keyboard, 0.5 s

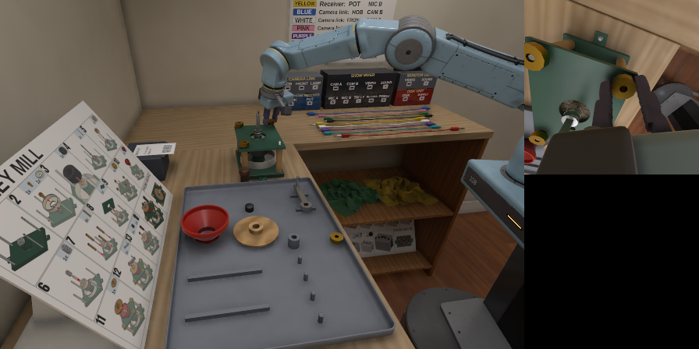R 18 330 909, -14 97 18, 77 0 64, 26. Camera 451, 0 50 86, 100 0 0

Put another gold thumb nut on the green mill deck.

> a1 w3 e18 z10
